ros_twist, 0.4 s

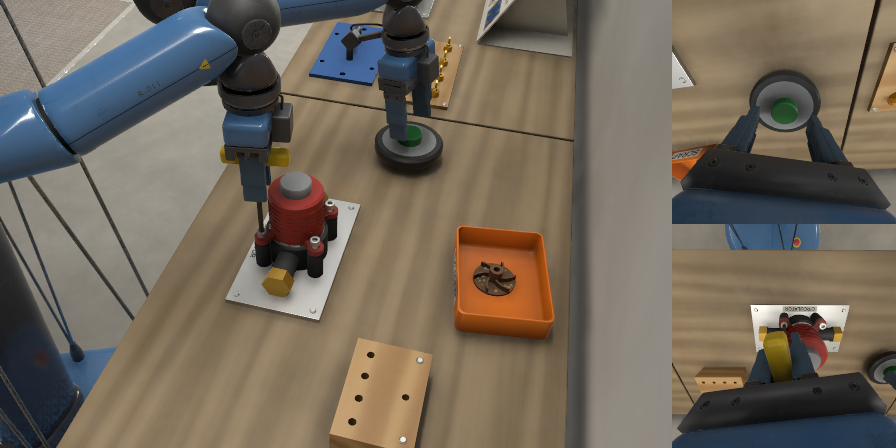R 374 100 150, -1 0 -100, -29 96 0, 22. L 489 412 72, 15 -3 -99, 22 98 0, 66. Base. Camera 692 -474 711, -25 67 -70, 93 36 2

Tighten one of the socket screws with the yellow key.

right_twist: {linear: {x: -0.001, y: 0.003, z: 0.000}, angular: {x: -0.01, y: 0.00, z: -2.05}}
right_gripper: {position: 0.000}
left_twist: {linear: {x: 0.000, y: 0.000, z: 0.000}, angular: {x: 0.00, y: 0.00, z: 0.00}}
left_gripper: {position: 0.066}
cmd_vel: {linear: {x: 0.000, y: 0.000}, angular: {z: 0.000}}
